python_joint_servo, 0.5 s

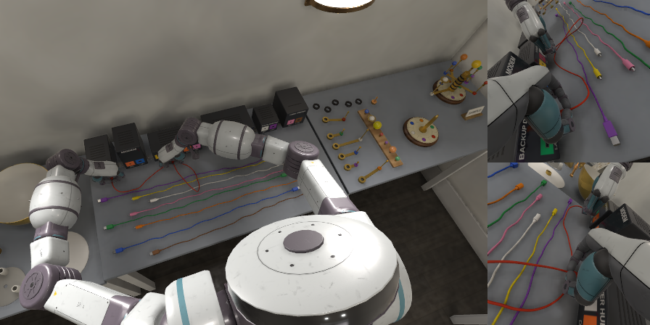R joints 77 13 -76 72 75 -57 -34, 726 157 37, 5 -9 -100, 10 99 -8, 0, tips 24 48 133, 28 69 136, 9 55 87. L joints 62 50 -48 68 96 -74 -83, 725 430 38, 5 7 -100, -10 99 7, 0, tips 24 -48 133, 28 -68 135, 9 -54 87. Torso joints 519. Base. Camera 52 148 1269, 42 -21 -88, -33 -94 7
right.servo_j([1.336, 0.233, -1.326, 1.258, 1.302, -0.994, -0.596])
right.gripper.move(0.000)
right.move_thumb(0.024, 0.048, 0.133)
right.move_index(0.028, 0.069, 0.136)
right.move_middle(0.009, 0.055, 0.087)
left.servo_j([1.076, 0.880, -0.831, 1.185, 1.674, -1.295, -1.455])
left.gripper.move(0.000)
left.move_thumb(0.024, -0.048, 0.133)
left.move_index(0.028, -0.068, 0.135)
left.move_middle(0.009, -0.054, 0.087)
torso.move(0.519)
base.move(0.000, 0.000, 0.000)

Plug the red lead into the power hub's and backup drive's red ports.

right.servo_j([1.336, 0.212, -1.325, 1.219, 1.319, -0.997, -0.643])
right.move_thumb(0.025, 0.054, 0.131)
right.move_index(0.029, 0.063, 0.133)
right.move_middle(0.009, 0.055, 0.083)
left.servo_j([1.088, 0.866, -0.837, 1.153, 1.667, -1.310, -1.483])
left.move_thumb(0.025, -0.051, 0.132)
left.move_index(0.028, -0.064, 0.133)
left.move_middle(0.009, -0.054, 0.086)
